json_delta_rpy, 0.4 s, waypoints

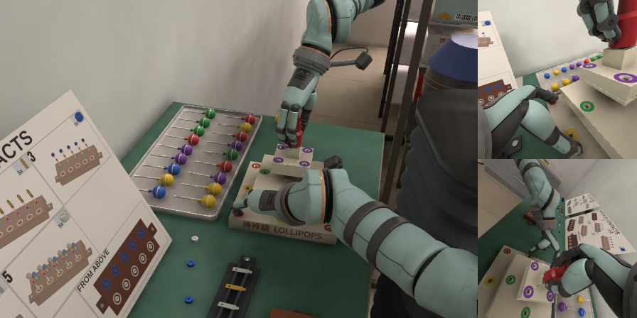R 358 -74 951, -1 0 -100, 55 83 -1, 17, tips 11 26 104, 20 56 105, 5 55 105. L 399 5 834, -9 -54 -84, -98 20 -3, 81, tips 14 7 103, 20 -88 105, 5 -90 105. Base. Camera 403 713 1398, 6 -84 -54, -100 -8 2

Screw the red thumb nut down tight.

{"right": {"position": {"x": -0.1, "y": 0.6, "z": 1.1}, "rotation": {"roll": 0.2, "pitch": -0.7, "yaw": -51.7}, "grip": 0.02, "thumb": {"thumb_x": 3.8, "thumb_y": 16.1, "thumb_z": -5.0}, "index": {"index_x": -1.0, "index_y": -8.0, "index_z": -1.8}, "middle": {"middle_x": 0.0, "middle_y": -9.0, "middle_z": -4.0}}, "left": {"position": {"x": -0.5, "y": 0.9, "z": -4.0}, "rotation": {"roll": 0.1, "pitch": -0.4, "yaw": 0.3}, "thumb": {"thumb_x": -4.8, "thumb_y": -3.0, "thumb_z": 0.1}, "index": {"index_x": -0.1, "index_y": -0.5, "index_z": -0.2}, "middle": {"middle_x": -2.0, "middle_y": 1.1, "middle_z": 0.6}}, "base": {"forward": 0.1, "left": 0.0, "turn_left": 0.0}}
